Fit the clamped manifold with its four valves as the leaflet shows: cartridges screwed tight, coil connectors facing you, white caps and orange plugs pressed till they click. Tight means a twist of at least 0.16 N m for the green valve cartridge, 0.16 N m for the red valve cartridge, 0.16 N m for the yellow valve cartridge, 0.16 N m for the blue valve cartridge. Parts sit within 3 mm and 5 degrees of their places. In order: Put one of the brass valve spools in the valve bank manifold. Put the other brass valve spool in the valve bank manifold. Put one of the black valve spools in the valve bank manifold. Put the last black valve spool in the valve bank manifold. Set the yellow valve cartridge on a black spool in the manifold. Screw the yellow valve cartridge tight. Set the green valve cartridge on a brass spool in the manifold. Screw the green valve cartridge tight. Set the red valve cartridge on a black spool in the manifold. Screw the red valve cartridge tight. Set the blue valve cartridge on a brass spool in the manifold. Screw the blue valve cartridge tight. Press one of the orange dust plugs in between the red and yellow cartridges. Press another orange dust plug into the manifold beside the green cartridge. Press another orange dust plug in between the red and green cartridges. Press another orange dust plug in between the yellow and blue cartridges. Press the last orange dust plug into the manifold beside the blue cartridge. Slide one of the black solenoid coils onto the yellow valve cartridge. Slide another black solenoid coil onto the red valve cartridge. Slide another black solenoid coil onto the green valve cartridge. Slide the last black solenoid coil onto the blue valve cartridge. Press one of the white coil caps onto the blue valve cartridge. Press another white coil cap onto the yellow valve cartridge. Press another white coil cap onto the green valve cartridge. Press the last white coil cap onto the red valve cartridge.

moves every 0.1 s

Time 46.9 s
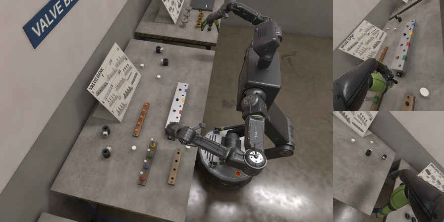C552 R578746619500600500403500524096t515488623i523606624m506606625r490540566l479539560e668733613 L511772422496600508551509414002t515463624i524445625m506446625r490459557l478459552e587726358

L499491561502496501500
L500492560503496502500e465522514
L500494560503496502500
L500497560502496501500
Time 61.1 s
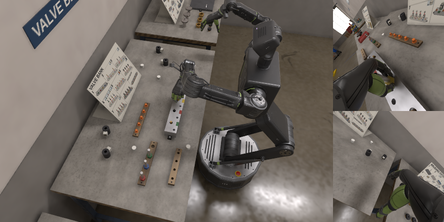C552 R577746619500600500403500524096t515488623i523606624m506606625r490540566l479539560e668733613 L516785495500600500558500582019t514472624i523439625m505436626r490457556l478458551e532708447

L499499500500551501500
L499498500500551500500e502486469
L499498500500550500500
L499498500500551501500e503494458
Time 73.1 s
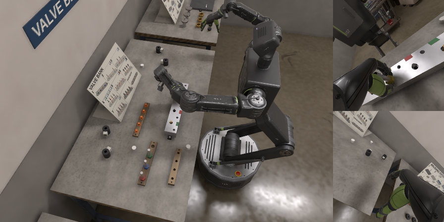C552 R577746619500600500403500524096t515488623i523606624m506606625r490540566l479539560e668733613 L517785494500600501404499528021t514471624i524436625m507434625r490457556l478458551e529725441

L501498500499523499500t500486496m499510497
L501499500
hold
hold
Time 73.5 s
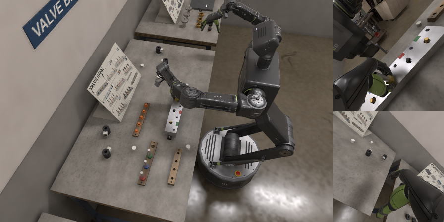C552 R577746619500600500403500524096t515488623i523606624m506606625r490540566l479539560e668733613 L517785494501600500412500548021t514471624i523437625m506434625r490457556l478458551e529725445

L501499500500498500500t500492498i500504499m500505498
L501499500500496500500t500499500i500501500m500501500
L501499500500496500500t500502500i500498500m500498500
L501499500500494500500t500504500i500496500m500496500
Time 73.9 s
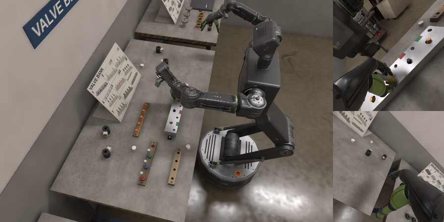C552 R577746619500600500403500524096t515488623i523606624m506606625r490540566l479539560e668733613 L517785494500600500410500544023t514472624i524436625m506433626r490457556l478458551e529725445

L501499500500477500500t500507500i500492500m500493500r500501502l500501501e499498488
L501499499501457500500t501507500i499492500r500503503l500501503
L500498498501447500500t501504500i499493500m500497500r500502507l501503504e498501458
L501499497500445500500i500497500r500500505l501502505
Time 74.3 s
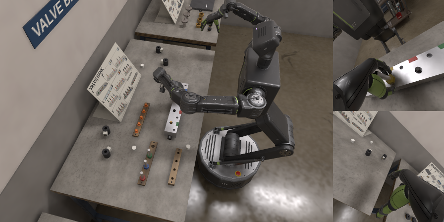C552 R577746619500600500403500524096t515488623i523606624m506606625r490540566l479539560e668733613 L517785495500600500400500492038t515479624i523426625m506426626r490459559l478459553e529725434

L501498498500444500500i501500500r500500503l500501502e505495449
L501498499501444500500i500502500r500500502l500500502
L501498499501445500500r500500502l500500502e512490451
L501498499501446500500r500500502
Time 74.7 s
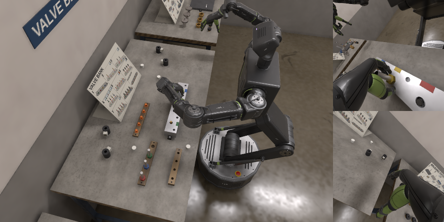C552 R577746619500600500403500524096t515488623i523606624m506606625r490540566l479539560e668733613 L517785495500600499439499421038t515479624i524427625m506426626r490459564l478461557e532722413

L501499499501452500500r500500502l501500502e513479470
L501499499501457500500
L501499500501462501500r500501501l501500502
L501499500501471501500l500500501e508466502
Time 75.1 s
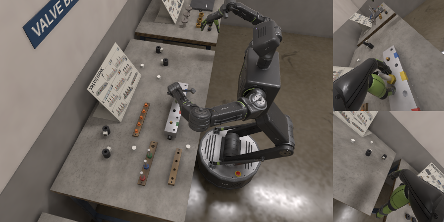C552 R577746619500600500403500524096t515488623i523606624m506606625r490540566l479539560e668733613 L517785495500600499501499400038t515479624i523427625m506426626r490459566l479461559e537712403

L501499500501478500500e507463511
L500499499500481500500
L500499499500481500500
L501499498500481500500e507469520
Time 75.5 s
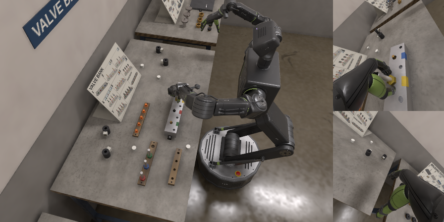C552 R577746619500600500403500524096t515488623i523606624m506606625r490540566l479539560e668733613 L517785495500600500531500405038t515479624i523427625m506426626r490460566l479461560e540696410

L501499498500479500500e502490507
L500499499500475500500e495515492
L499499499501471500500e491530487
L498498499501470500500e490529493
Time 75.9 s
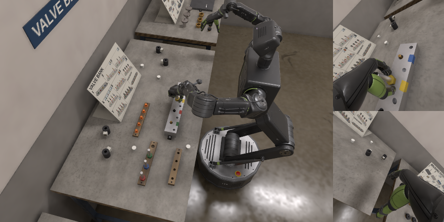C552 R577746619500600500403500524096t515488623i523606624m506606625r490540566l479539560e668733613 L517785494501600499562499422038t515479624i523427625m506426626r490460566l479461560e539699409

L499498500501464500500
L500498500501454501500e489505529
L501499501501447501500
L501499500500445500500e490499551
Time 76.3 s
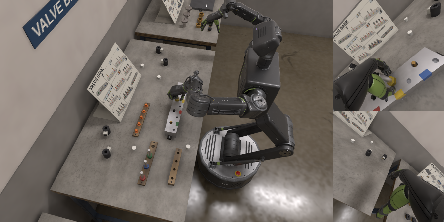C552 R577746619500600500403500524096t515488623i523606624m506606625r490540566l479539560e668733613 L517785495500600501597500476038t515479624i523427625m506426626r490460566l479461560e534704418

L501500499500445499500
L502500499500445499500e496503550
L502500499500445499500
L502500499499445499500e500507542
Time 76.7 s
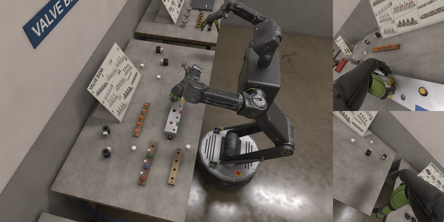C552 R577746619500600500403500524096t515488623i523606624m506606625r490540566l479539560e668733613 L517784495500600501583500555038t515479624i523427625m506426626r490460566l479461560e532706438

L502500499499445499500e502507537
L501500499500445499500
L501500499500459499500
L501499499500483500500
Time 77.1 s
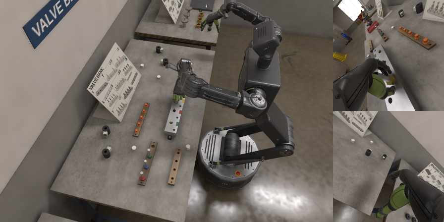C552 R577746620500600500403500524096t515488623i523606624m506606625r490540566l479539560e668733613 L517785495500600500523500597038t515479624i523427625m506426626r490460566l479461560e532711450

L501499499500496500500
hold
Lm500502499
L501500499500502500500t500496500i500504500m500506499
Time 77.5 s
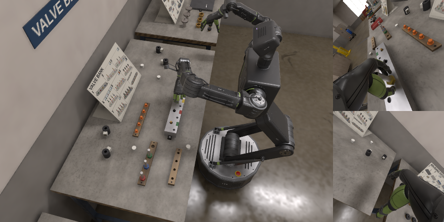C552 R577746619500600500403500524096t515488623i523606624m506606625r490540566l479539560e668733613 L517785495500600500520500598037t515479624i523427625m506427625r490460566l479461560e532711450

L500500499500504500500m500505500
L500499499500504500500t500496500i500504500m500504500
L501499498t500496500i500504500m500504500
Li500504500m500505500
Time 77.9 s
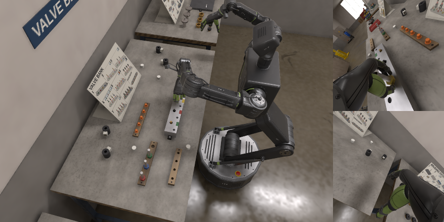C552 R577746619500600500403500524096t515488623i523606624m506606625r490540566l479539560e668733613 L517785495500600500524500597027t515475624i523432625m506433625r490460566l479461560e532711450

Lt500496500i500504500
Lt500501500i500504500m500499500
Lt500499500i501500500m500501500
L500500500500514500500t501493498i500502499m500504498r500500499l500500499
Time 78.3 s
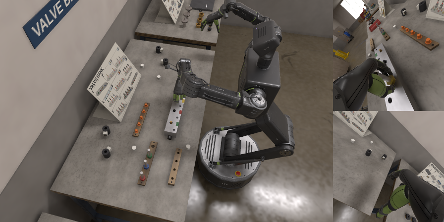C552 R577746619500600500403500524096t515488623i523606624m506606625r490540566l479539560e668733613 L517785495500600500526500596025t515475624i524435625m506434626r490460566l479461559e532711450

L500500500501537501500t501487497i499504499m500507498r500500497l501500497e501487488
L500499499501551501500t501490498m500506498
L499498499500554501500t501489498i499505499m500507498r500500497l501499497
L498499499500554501500t501487497i499506498r500500497l501500498e502486466
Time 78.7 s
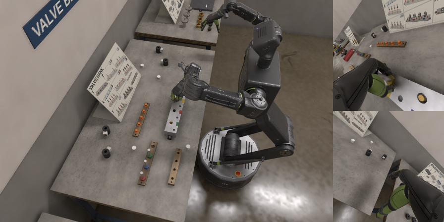C552 R577746619500600500403500524096t515488623i523606624m506606625r490540566l479539560e668733613 L517785495500600500585500553022t515473624i523436625m506436625r490460562l479460556e532705441

L498499499500555500500t501485496m500507497l500500498
L499498499500554500500t501482495i499506498m500507497r500500497l500500498e505493455
L498498499500555501500l500500498
L498499499500555501500t501483495r500499497l500499498e509500451
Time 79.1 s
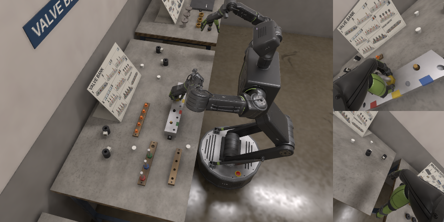C552 R577746619500600500403500524096t515488623i523606624m506606625r490540566l479539560e668733613 L518785495501600500596499473021t515473624i523437625m506437625r491460559l479460553e534702422

L498499499500554501500l500499498
L498499499500547500500
L497499499500534500500r499499499l500499499e508494484
L498499499500527500500e507486497
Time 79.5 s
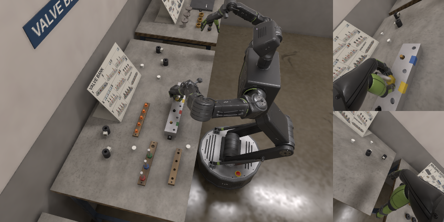C552 R577746619500600500403500524096t515488623i523606624m506606625r490540566l479539560e668733613 L518785494500600499562499421021t516472624i523436625m506437625r490459557l479459552e538701408

L499499499500525499500e507481505
L498500499500524499500t499484495r500499499l500499499
L498499499501522500500e500502497
L498499499501521500500
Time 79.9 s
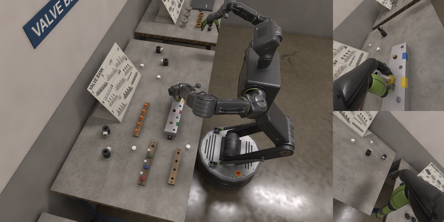C552 R578746619499600500403500524096t515488623i523606624m506606625r490540566l479539560e668733613 L517785495500600500531500405021t516472624i523436625m506437625r490458556l478458551e540697409

L498499499500520500500
L499499499500520500500
L499499499500521499500
L499499499500528499500t498485496m500506498r500499499
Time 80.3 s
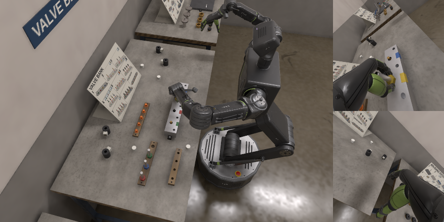C552 R577746619500600500403500524096t515488623i523606624m506606625r490540566l479539560e668733613 L517785495500600500499500400021t516472624i523435625m506437625r490458556l478458551e537710404

L499499499500536500500
L499499499500543499500e488527519
L500499499500549499500
L500499499500553499500t498486496i499509498
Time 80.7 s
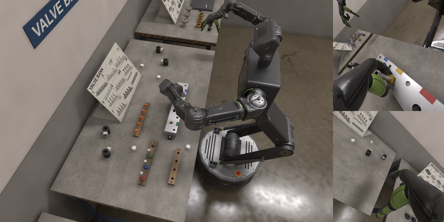C552 R577746619500600500403500524096t515488623i523606624m506606625r490540566l479539560e668733613 L517785495499600500437500422020t515471624i523435625m506436625r490457555l478458551e532722411

L500499498500555499500e488511548
L500499498500556500500
L500499499499556500500e495502554
L500500498499555500500
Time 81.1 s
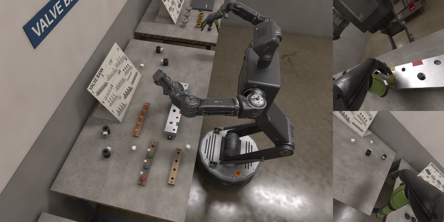C552 R577746619500600500403500524096t515488623i523606624m506606625r490540566l479539560e668733613 L517785495500600501400500494020t514470624i524434625m506436625r490457555l478458551e529725431

L500500498499555500500
L500499498498548500500e503498537
L500499498498528500500
Lt502487496i499509497m500508497
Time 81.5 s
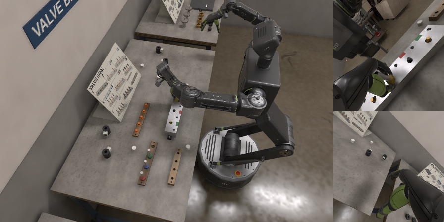C552 R577746619500600500403500524096t515488623i523606624m506606625r490540566l479539560e668733613 L517785495501600501412500547020t513470624i524435625m506435625r490457555l478458551e529725445

hold
hold
L500499498499498500500t502491498i499506498m500505498
L500499498499496500500t500498500i500501500m500501500
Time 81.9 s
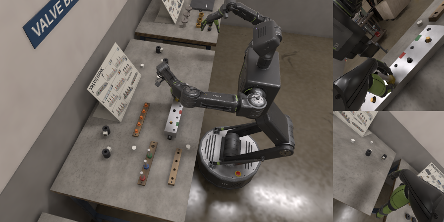C552 R577746619500600500403500524096t515488623i523606624m506606625r490540566l479539560e668733613 L517785495501600500411500546021t513471624i524435625m506435625r490457555l478458551e529725446

Lt500501500i500498500m500498500
L500499498500494501500t500503500i500496500m500496500
L500499498500476501500t501506500i500493500m500493500r500500501l500500501e498501486
L500499498500456500500t502508500i499493500m500492500r500502504l500502504
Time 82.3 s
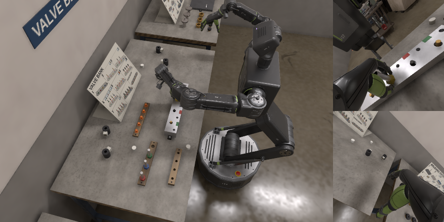C552 R577746620500600500403500524096t515488623i523606624m506606625r490540566l479539560e668733613 L517785495499600500402499522031t513476624i524429625m506429625r490457556l478458551e529725442

L501499498500447499500t502505500i500496500m500495500r500503505l501503504e499502459
L501499498501446500500i500499500m501499500r500502506l500501503
L501498499501445500500l501502503e505495449
L501498499501445499500l501502503
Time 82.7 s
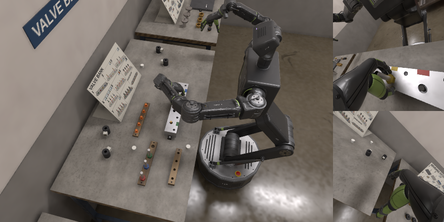C552 R577746619500600500403500524096t515488623i523606624m506606625r490540566l479539560e668733613 L517785495499600500417499444037t514479624i524427625m507427625r490460563l479461556e529725423

L501499499500444500500r500500502l501501503e512488452
L501499499501445500500r500500502
L501498499501451500500r500500502e514479467
L501499499501457500500r500500502l500500501
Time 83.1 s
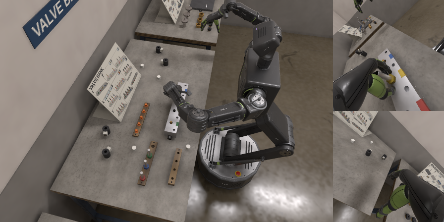C552 R577746619500600500403500524096t515488623i523606624m506606625r490540566l479539560e668733613 L517785494500600499479499402037t514479624i524427625m507427625r490460565l479461558e535718406

L501499500501462500500l500500501e510468492
L502499500501471500500
L501499500501478500500e507464510
L501499499500481500500
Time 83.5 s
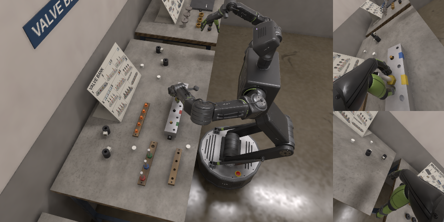C552 R577746619500600500403500524096t515488623i523606624m506606625r490540566l479539560e668733613 L517785495500600500521500402037t514479624i524427625m507427625r490460566l479461559e538704405

L500499499500481500500
L500499499500481500500e506472518
L501499499500479500500e501493505
L500499499500475500500e496513492
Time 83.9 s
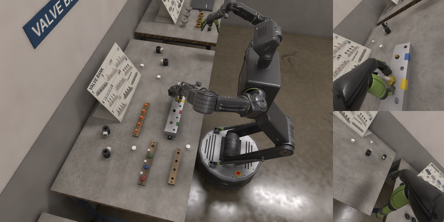C552 R577746619500600500403500524096t515488623i523606624m506606625r490540566l479539560e668733613 L517785495501600499548499412037t514479624i524427625m507427625r490460566l479461559e540694411

L498499498501471501500
L498498499501470501500
L500497500501464500500
L501499501501454500500e489504529
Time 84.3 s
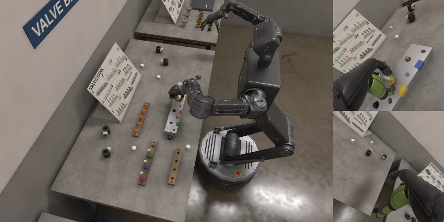C552 R577746619500600500403500524096t515488623i523606624m506606625r490540566l479539560e668733613 L517785494501600500585499447037t514479624i524427625m507427625r490460566l479461559e537700411

L501499501501447500500e489499544
L501499500500445500500
L501500499500444500500e494501553
L502500499500444499500
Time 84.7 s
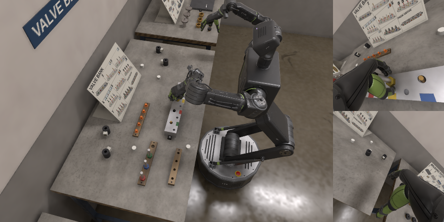C552 R577746619500600500403500524096t515488623i523606624m506606625r490540566l479539560e668733613 L517785495500600501596500527037t514479624i524427625m507427625r490460566l479461559e534701431

L502500499500445499500
L502500499500445499500e499512539
L502500499500445499500
L502500499500445499500
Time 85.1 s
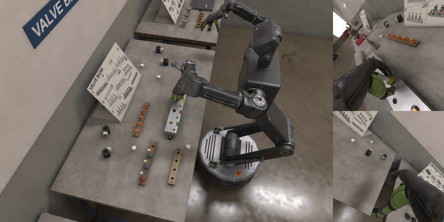C552 R577746619500600500403500524096t515488623i523606624m506606625r490540566l479539560e668733613 L517785495499600501546500589037t514479624i524427625m507427625r490460566l479461559e533706447

L501500499500459499500e500512518
L501500499500482499500
hold
L501499498500500500500
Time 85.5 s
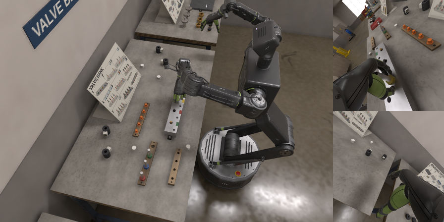C552 R577746619500600500403500524096t515488623i523606624m506606625r490540566l479539560e668733613 L517785495500600500520500598037t514479624i524427625m507427625r490460566l479461559e533709451

Li500501500m500502500
L500499499500501500500t501496501i500505500m500505500
L500499499500504500500m500505500
L500499499500504500500t501496500i500505500m500505500
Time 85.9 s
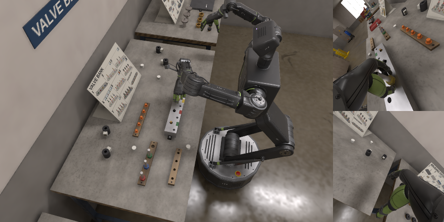C552 R577746619500600500403500524096t515488623i523606624m506606625r490540566l479539560e668733613 L517785495500600500524500597030t515476625i524432625m507432625r490460566l479461559e533709451

Lt500495500i500505500m500505500
Lt500495500i500505500m500506500
Lt500496500i499500500m500500499
L501500500t500495498i499503499m499504498
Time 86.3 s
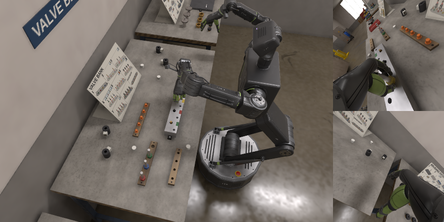C552 R577746619500600500403500524096t515488623i523606624m506606625r490540566l479539560e668733613 L517785494500600500524500597025t515473625i524434626m507433626r490460566l479461559e533709451

Lt501486496i499507498m499508497r500500498l500499498
L501500499500514500500t502478492i498513496m499513495r500500497l501500497
L500499499500536500500t502476492i498514496m499514495l501499497
L500499499500549501500r500500497l501499497e501484479
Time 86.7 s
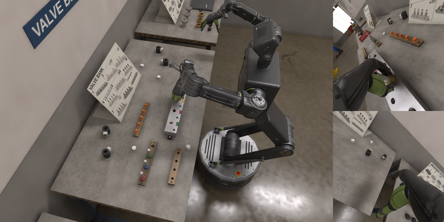C552 R577746620500600500403500524096t515488623i523606624m506606625r490540566l479539560e668733613 L517785495500600500556500583019t516470624i523437625m505435625r490460563l479461556e533707448

L500498498500553501500i499511497r500500497
L500498498500554500500i499509497r500500497l500500498
L499499498500553500500t500477492m501512495r500500497l500500498e502490460
L499498498500554501500
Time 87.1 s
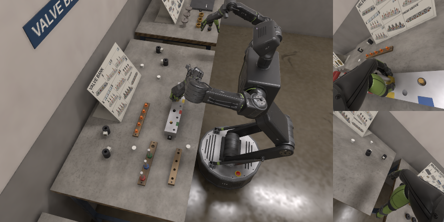C552 R577746619499600500403500524096t515488623i523606624m506606625r490540566l479539560e668733613 L517785495501600500599499517019t517471624i524438625m506436625r490460559l479460553e533702434

L498498498500553501500t499476491r500499497l500499498e506496452
L497499498500553501500
L497499498500554501500e511499455
L497499497500547501500t498476491r499499499l500499499
